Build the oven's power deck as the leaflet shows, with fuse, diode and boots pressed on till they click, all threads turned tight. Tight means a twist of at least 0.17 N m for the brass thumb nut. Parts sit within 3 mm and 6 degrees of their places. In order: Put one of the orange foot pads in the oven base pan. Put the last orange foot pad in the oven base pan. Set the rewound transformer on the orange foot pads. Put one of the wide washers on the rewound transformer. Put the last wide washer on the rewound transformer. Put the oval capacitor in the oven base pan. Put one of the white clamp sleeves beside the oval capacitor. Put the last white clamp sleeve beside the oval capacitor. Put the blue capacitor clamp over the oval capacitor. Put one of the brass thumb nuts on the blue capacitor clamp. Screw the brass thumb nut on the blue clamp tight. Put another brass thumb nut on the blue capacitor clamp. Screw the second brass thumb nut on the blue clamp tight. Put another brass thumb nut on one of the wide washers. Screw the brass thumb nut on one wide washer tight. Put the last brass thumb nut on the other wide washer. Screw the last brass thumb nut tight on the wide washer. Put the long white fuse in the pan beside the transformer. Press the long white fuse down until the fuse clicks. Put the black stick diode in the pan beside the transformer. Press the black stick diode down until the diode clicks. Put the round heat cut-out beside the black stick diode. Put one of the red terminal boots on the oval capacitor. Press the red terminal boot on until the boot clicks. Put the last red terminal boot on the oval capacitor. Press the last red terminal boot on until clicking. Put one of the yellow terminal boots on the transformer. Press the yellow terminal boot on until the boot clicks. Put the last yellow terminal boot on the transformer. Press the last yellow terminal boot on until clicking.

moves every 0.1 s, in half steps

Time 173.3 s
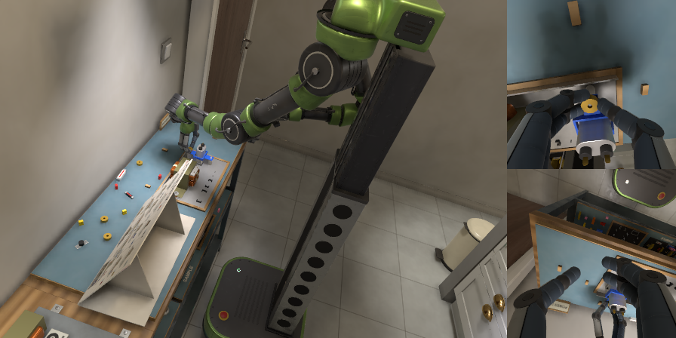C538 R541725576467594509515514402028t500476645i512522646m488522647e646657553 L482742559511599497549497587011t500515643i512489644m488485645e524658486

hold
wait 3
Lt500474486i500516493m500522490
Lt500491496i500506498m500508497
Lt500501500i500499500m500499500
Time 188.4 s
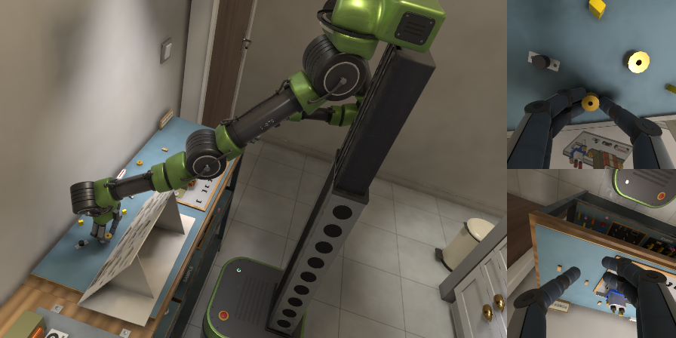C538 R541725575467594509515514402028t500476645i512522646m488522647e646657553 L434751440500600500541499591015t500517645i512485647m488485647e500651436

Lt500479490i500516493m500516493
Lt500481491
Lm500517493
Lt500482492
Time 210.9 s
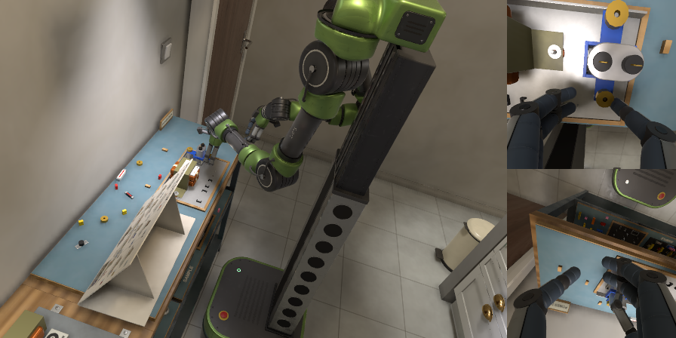C538 R541725576467594509515514402028t500476645i512522646m488522647e646657553 L507741547495600501525500597045t500534646i512472646m488472647e554675458

L506502450t500487497
L488500450498500496500t500486497
L474498474502500510500
L472500498504500522500t500504501
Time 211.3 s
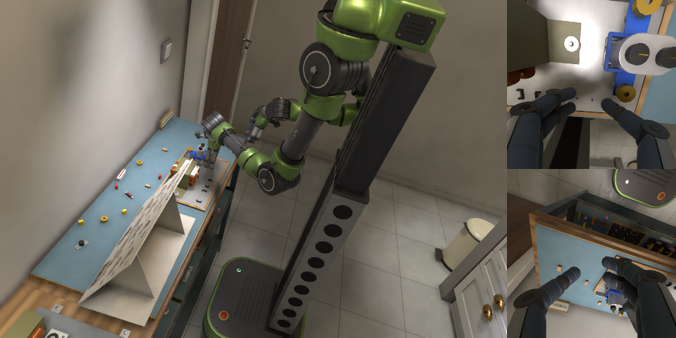C538 R541725575467594509515514402028t500476645i512522646m488522647e646657553 L506741540500600500525500597032t500521643i512472646m488472647e555675456

L474500518508500530500t500508502
L476496526508500532500
L476494532508500530500t500506501
L474494540506500524500t500509502
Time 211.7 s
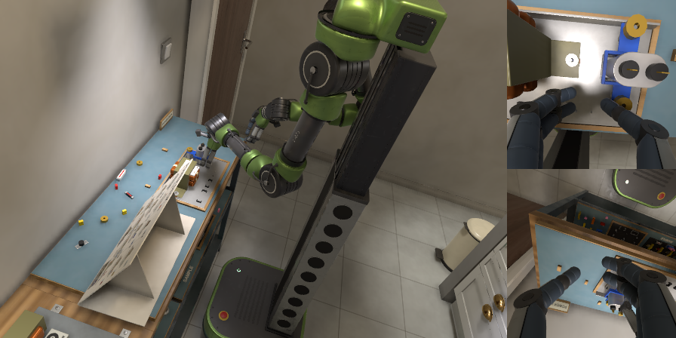C538 R541725575467594509515514402028t500476645i512522646m488522647e646657553 L503741542484599503525501597031t500520643i512472646m488472647e557676454

L488498548t500513503
L508502548502500504500t500515503
L526504530498500490500t500517503
L538506506494500476500t500519503
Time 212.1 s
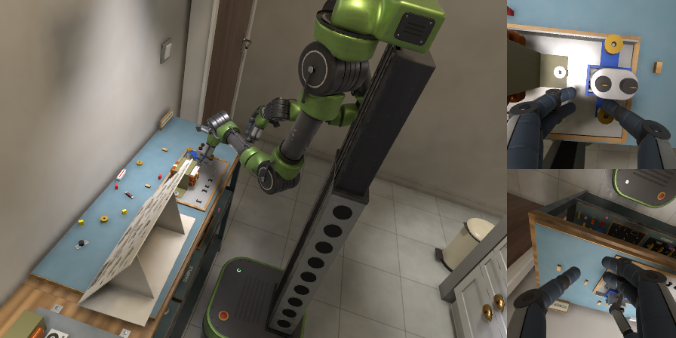C538 R541725575467594509515514402028t500476645i512522646m488522647e646657553 L501740549480598505525500597039t500528645i512472646m488472647e555675457

L538506484492500470500t500512501
L532500474492500468500t500501500
L528500466492500472500t500494500
L522498460494500478500t500492499
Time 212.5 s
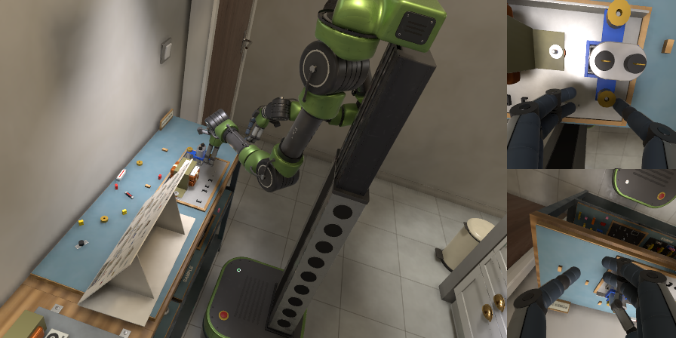C538 R541725576467594509515514402028t500476645i512522646m488522647e646657553 L507741546495600501525500597048t500537646i512472646m488472647e554675458

L506500454t500491499
L488500456498500496500t500491499
L476498476502500510500t500493499
L472500500506500522500
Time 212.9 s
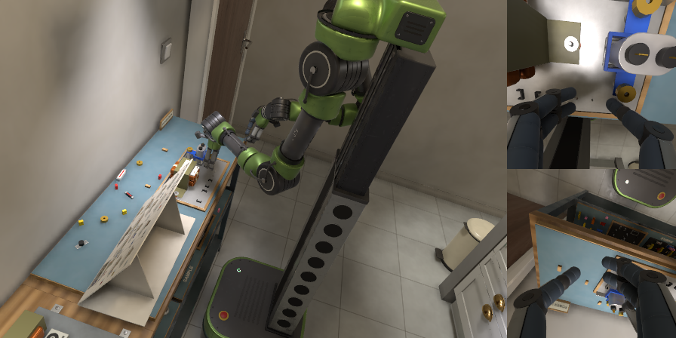C538 R541725576467594509515514402028t500476645i512522646m488522647e646657553 L506741540499600500525500597039t500528645i512472646m488472647e555675456

L474498516508500530500t500501500
L474496524508500532500
L472494534508500530500t500506501
L472494542506498524500t500509502
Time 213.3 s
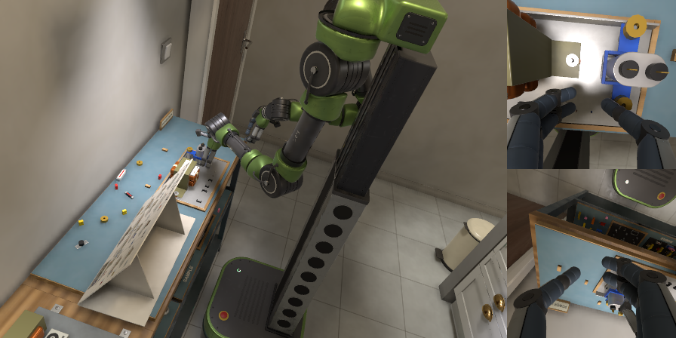C538 R541725575467594509515514402028t500476645i512522646m488522647e646657553 L502741542484599503525501597032t500521643i512472646m488472647e557676454

L490498550504498514500t500512503
L508500552t500515503
L518502542t500517503
Lt500517503
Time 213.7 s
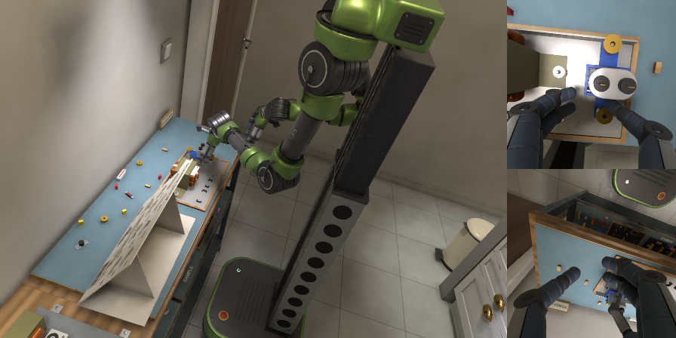C538 R541725575467594509515514402028t500476645i512522646m488522647e646657553 L501741549478598505524501597042t500531646i512472646m488472647e555675457

Lt500504501
Lt500496500
Lt500493499
Lt500494499
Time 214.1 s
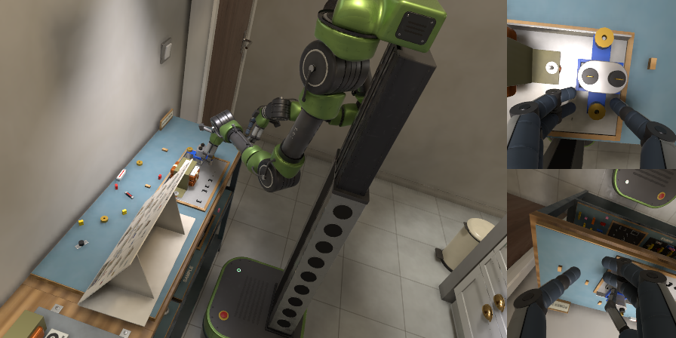C538 R541725576467594509515514402028t500476645i512522646m488522647e646657553 L502741551478597505524501597044t500532646i512472646m488472647e555675458

hold
hold
hold
L500500498
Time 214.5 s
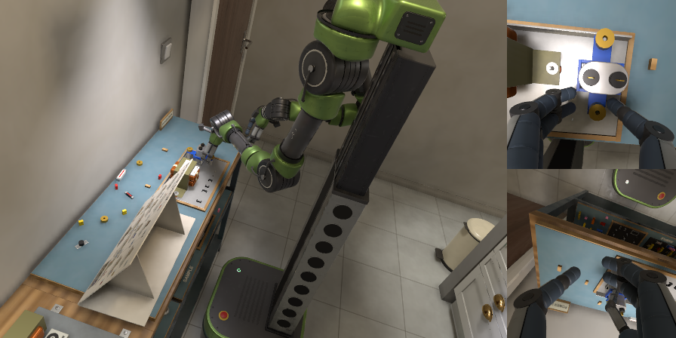C538 R541725576467594509515514402028t500476645i512522646m488522647e646657553 L502741551478597505524501597041t500529646i512472646m488472647e555675458

hold
L500500496
hold
hold
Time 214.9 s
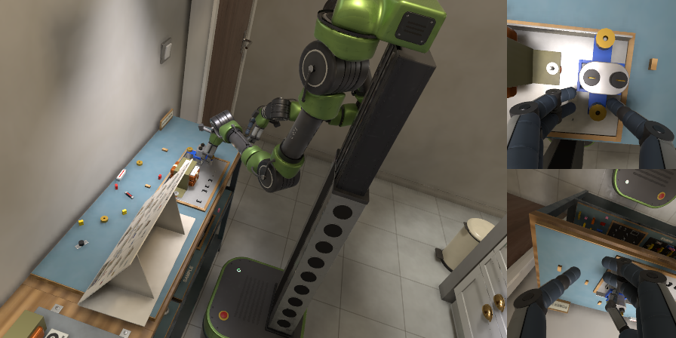C538 R541725576467594509515514402028t500476645i512522646m488522647e646657553 L502741550478597505524501597041t500529646i512472646m488472647e555675458

L504500502502486494500t500495500i500505500m500506500
L508500504504470490500
L512500508506454486500t500495500
L514502508508444484500t500495499i500503500m500504499
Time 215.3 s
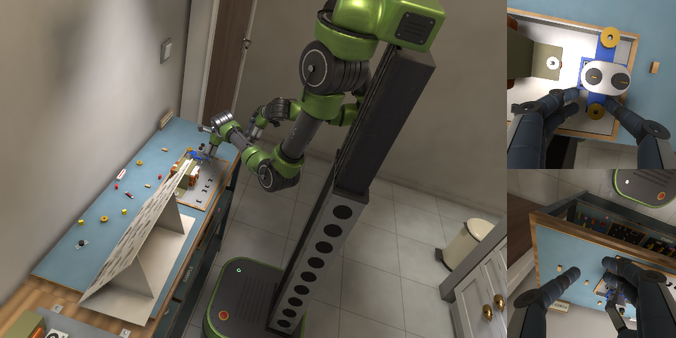C538 R541725576467594509515514402028t500476645i512522646m488522647e646657553 L503741551482598504513499599032t500525646i512476646m488477647e555675458

L514502508508442484500t500487496i500510498m500510497
L512502506508446486500t500496500i500503500m500504500
L510502504506462490500t500500501i500504501m500503501
L508500502502478494500t500504501i500503501m500498501
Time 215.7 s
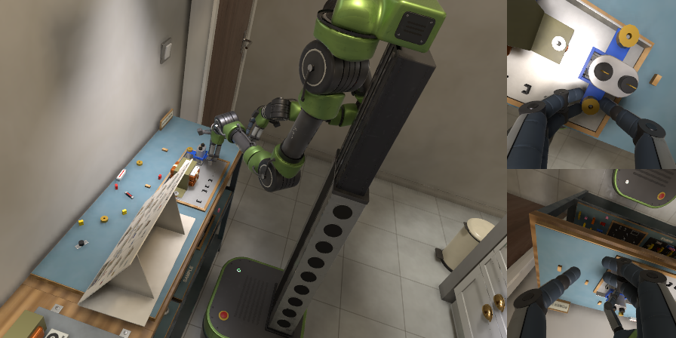C538 R541725576467594509515514402028t500476645i512522646m488522647e646657553 L505742552488599503484495599021t500519645i512481646m488481647e556675458

hold
Lt500502500i500505500
Li500505500
Li500501500m500501500
